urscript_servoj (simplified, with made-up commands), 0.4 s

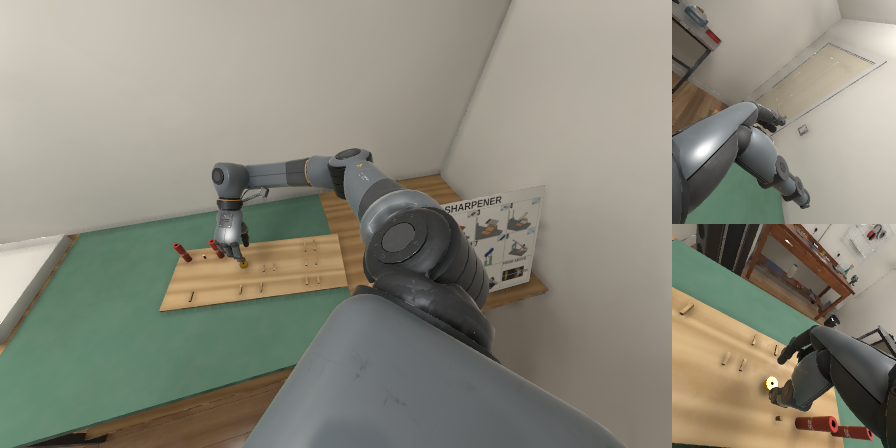R joints 53 58 -65 61 -62 83 67, 547 -241 925, 3 -1 -100, -47 88 -2, 23, tips 17 19 124, 26 73 125, 6 44 74, -13 40 66. L joints -45 80 67 137 -122 34 -40, 486 277 1347, 75 -67 -2, -66 -74 11, 96, tips 17 13 122, 29 -106 123, 6 -107 125, -18 -107 121. Torso joints 725. Base. Head -57 48. Camera 95 -66 1479, 37 -56 -74, -83 -55 0
right: servoj([0.9250, 1.0041, -1.1369, 1.0700, -1.0740, 1.4429, 1.1633])
right: rq_move(195)
right: set_thumb([0.017, 0.019, 0.124])
right: set_index([0.026, 0.073, 0.125])
right: set_middle([0.006, 0.044, 0.074])
right: set_ring([-0.013, 0.040, 0.066])
left: servoj([-0.7859, 1.3903, 1.1769, 2.3855, -2.1284, 0.5927, -0.7030])
left: rq_move(0)
left: set_thumb([0.017, 0.013, 0.122])
left: set_index([0.029, -0.106, 0.123])
left: set_middle([0.006, -0.107, 0.125])
left: set_ring([-0.018, -0.107, 0.121])
set_torso([0.725])
set_base([0.000, 0.000, 0.0000])
set_head([-0.9880, 0.8318])

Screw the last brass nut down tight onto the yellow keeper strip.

right: servoj([0.9604, 0.8707, -1.1761, 0.8898, -1.0805, 1.4916, 1.0811])
right: set_thumb([0.017, 0.020, 0.124])
right: set_index([0.026, 0.074, 0.125])
left: servoj([-0.7862, 1.3902, 1.1760, 2.3851, -2.1284, 0.5903, -0.7036])
set_head([-0.9859, 0.8314])
